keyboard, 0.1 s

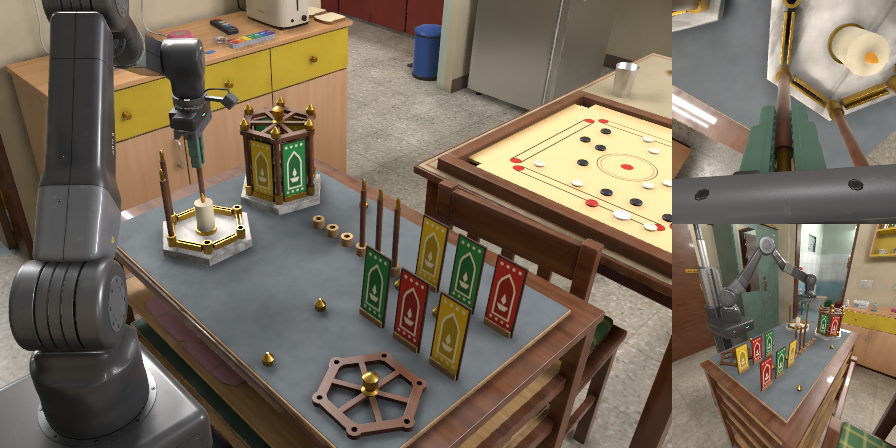R -293 671 1262, 0 100 0, -13 0 -99, 11. Base. Camera 830, 0 55 83, 100 0 0

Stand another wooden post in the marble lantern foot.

> f1 x11
